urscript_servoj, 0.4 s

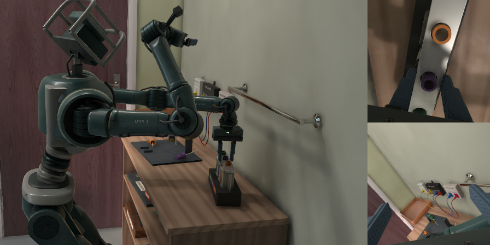R joints 92 34 -23 122 -103 77 54, 370 -66 606, 61 79 -7, 74 -60 -31, 110. L joints 86 -13 -77 31 -104 94 -60, 583 -46 146, 0 -1 -100, -98 22 0, 35. Torso joints 380. Base. Camera -46 -1569 689, 28 93 -24, 96 -27 5
servoj([1.5971, 0.5933, -0.4030, 2.1380, -1.8018, 1.3423, 0.9498]) # right
rq_move(0) # right
servoj([1.5027, -0.2195, -1.3385, 0.5346, -1.8124, 1.6351, -1.0514]) # left
rq_move(174) # left
set_torso([0.380])
set_base([0.000, 0.000, 0.0000])

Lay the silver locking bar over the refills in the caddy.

servoj([1.4927, -0.2226, -1.3433, 0.5262, -1.8149, 1.6246, -1.0597]) # left
rq_move(194) # left
set_base([0.000, 0.000, 0.0001])
